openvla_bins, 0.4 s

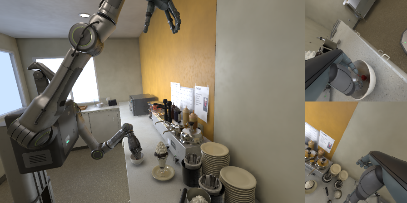R 35 -319 630, 6 98 20, 97 -11 23, 114, tips 18 -13 147, 25 124 148, 5 125 149, -15 125 145, -33 123 122. L -128 447 1158, 36 90 26, -20 -19 96, 13, tips 18 -34 148, 18 -77 149, 8 -52 88, -12 -48 78, -25 -47 71. Camera 712, -6 -98 -20

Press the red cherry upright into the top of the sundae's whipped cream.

128 128 128 128 128 128 255 128 128 128 128 128 128 128 128 128 128 128 128 128 128 128 129 143 131 128 128 129 30 128 128 128 128 128 128 128 128 128 128 128 128 128 128 128
